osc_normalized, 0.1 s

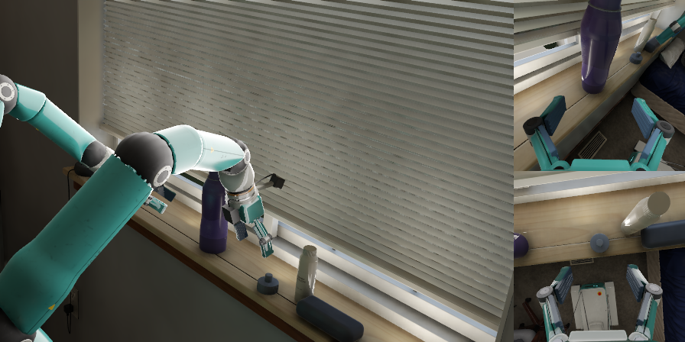R 639 -145 130, 36 -3 -93, -8 -100 0, 81. L 627 166 115, 57 -68 -46, -73 -68 10, 96. Camera -216 -1011 726, 66 68 -33, 74 -67 9

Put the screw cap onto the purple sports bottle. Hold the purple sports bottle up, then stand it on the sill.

[0.042, 0.001, -0.072, 0.006, -0.020, -0.013, -0.69, 0.045, -0.026, -0.022, -0.018, -0.073, -0.017, -1.00]
